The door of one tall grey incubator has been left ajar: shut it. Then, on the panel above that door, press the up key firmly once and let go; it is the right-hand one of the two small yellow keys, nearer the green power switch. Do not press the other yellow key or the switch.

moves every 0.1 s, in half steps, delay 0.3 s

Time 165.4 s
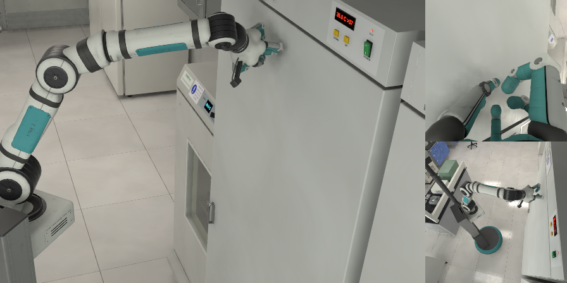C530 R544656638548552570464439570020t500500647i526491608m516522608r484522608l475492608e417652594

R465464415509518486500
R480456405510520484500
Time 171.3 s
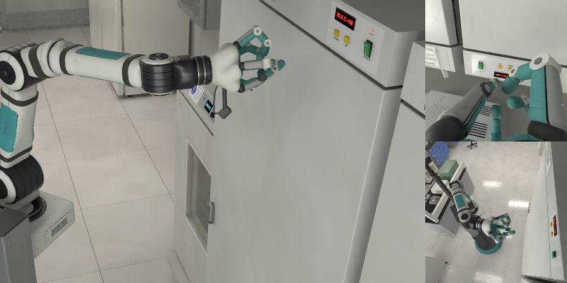C530 R543622545597495523481428566020t500500647i526491608m516522608r484522608l474492608e397647583

hold
hold
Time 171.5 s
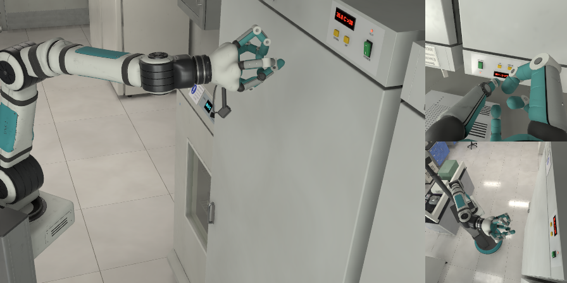C530 R543622546597495523481428566020t500500647i526491608m516522608r484522608l474492608e397647583

hold
hold
hold
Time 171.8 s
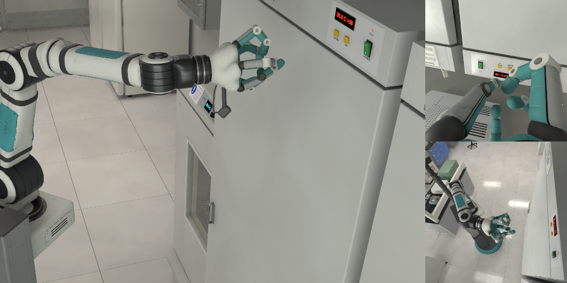C530 R543622546597495523481428566020t500500647i526491608m516522608r484522608l474492608e397647583

hold
hold
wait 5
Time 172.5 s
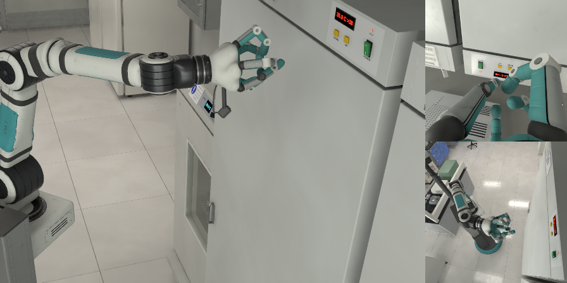C530 R543622546597495523481428566020t500500647i526491608m516522608r484522608l474492608e397647583

hold
hold
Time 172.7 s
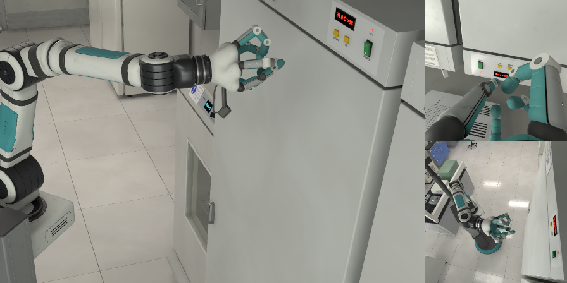C530 R543622546597495523481428566020t500500647i526491608m516522608r484522608l474492608e397647583

done
